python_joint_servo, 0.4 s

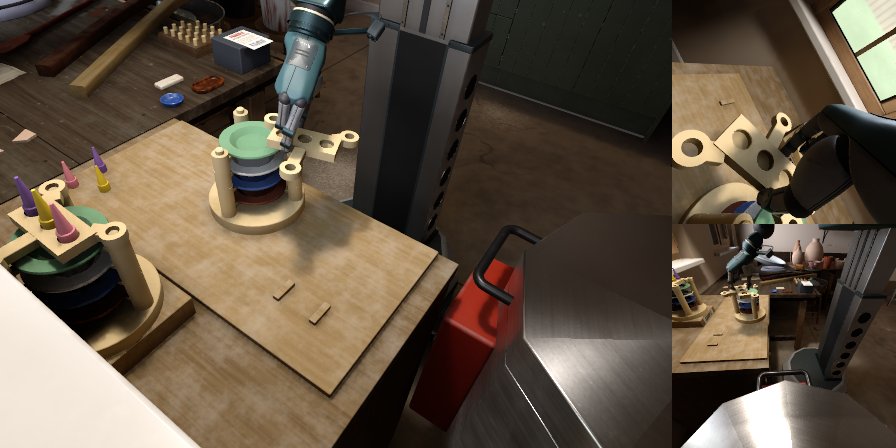R joints -9 54 130 -41 -16, 480 70 922, 6 -15 -99, 93 36 0, 26, tips 15 18 124, 16 74 125, 7 45 63. Torso joints 832. Camera 912 448 1294, -60 -40 -70, -60 80 5
arm.servo_j([-0.153, 0.938, 2.263, -0.719, -0.272])
arm.gripper.move(0.026)
arm.move_thumb(0.015, 0.018, 0.124)
arm.move_index(0.016, 0.074, 0.125)
arm.move_middle(0.007, 0.045, 0.063)
torso.move(0.832)

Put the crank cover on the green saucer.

arm.servo_j([0.081, 0.913, 2.295, -0.717, -0.176])
arm.gripper.move(0.011)
arm.move_thumb(0.016, 0.034, 0.121)
arm.move_index(0.017, 0.058, 0.122)
